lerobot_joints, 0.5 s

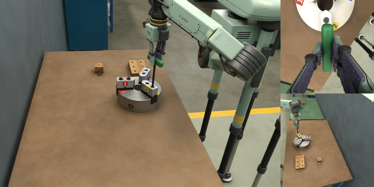R joints -85 109 51 125 50 108 11, 504 73 1060, 0 0 -100, -91 -42 0, 17. Torso joints 618. Base. Camera 745 1013 1544, -16 -82 -55, -99 16 5
{"j1.pos": -84.6, "j2.pos": 109.3, "j3.pos": 50.5, "j4.pos": 125.1, "j5.pos": 49.9, "j6.pos": 107.7, "j7.pos": 11.0, "grip.pos": 14, "t1.pos": 617.6, "forward.pos": 0.0, "left.pos": 0.0, "turn_left.pos": 0.0}

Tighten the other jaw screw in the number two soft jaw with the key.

{"j1.pos": -83.7, "j2.pos": 108.4, "j3.pos": 50.6, "j4.pos": 125.0, "j5.pos": 50.6, "j6.pos": 108.3, "j7.pos": 79.6, "grip.pos": 0, "t1.pos": 617.9, "forward.pos": -0.1, "left.pos": -0.1, "turn_left.pos": 0.0}
